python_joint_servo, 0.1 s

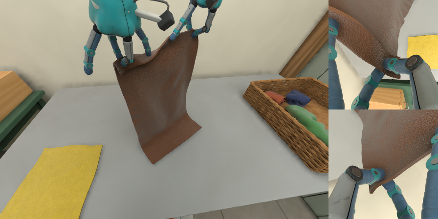R joints 75 42 -67 84 77 -75 24, 570 -149 393, 26 16 -95, 81 50 30, 0, tips 0 -6 120, 84 0 118, 0 4 118, -75 0 122. L joints 92 27 -89 98 77 -83 124, 447 58 371, 27 17 -95, -80 -51 -32, 0, tips 0 9 120, 76 0 122, 0 -5 118, -76 0 122. Torso joints 676. Base. Head -7 46. Camera 156 -10 491, 69 -8 -72, -12 -99 0
right.servo_j([1.305, 0.740, -1.162, 1.464, 1.342, -1.304, 0.426])
right.gripper.move(0.000)
right.move_thumb(0.000, -0.006, 0.120)
right.move_index(0.084, 0.000, 0.118)
right.move_middle(0.000, 0.004, 0.118)
right.move_ring(-0.075, 0.000, 0.122)
left.servo_j([1.610, 0.477, -1.558, 1.719, 1.344, -1.457, 2.161])
left.gripper.move(0.000)
left.move_thumb(0.000, 0.009, 0.120)
left.move_index(0.076, 0.000, 0.122)
left.move_middle(0.000, -0.005, 0.118)
left.move_ring(-0.076, 0.000, 0.122)
torso.move(0.676)
base.move(0.000, 0.000, 0.000)
head.move(-0.120, 0.801)

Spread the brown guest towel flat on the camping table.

right.servo_j([1.284, 0.698, -1.168, 1.405, 1.298, -1.240, 0.407])
right.move_thumb(0.000, 0.010, 0.107)
right.move_index(0.085, 0.000, 0.118)
right.move_middle(0.000, -0.018, 0.100)
right.move_ring(-0.076, 0.000, 0.122)
left.servo_j([1.589, 0.474, -1.594, 1.693, 1.283, -1.439, 2.153])
left.move_thumb(0.000, -0.008, 0.108)
left.move_middle(0.000, 0.018, 0.099)
left.move_ring(-0.075, 0.000, 0.122)
head.move(-0.119, 0.799)
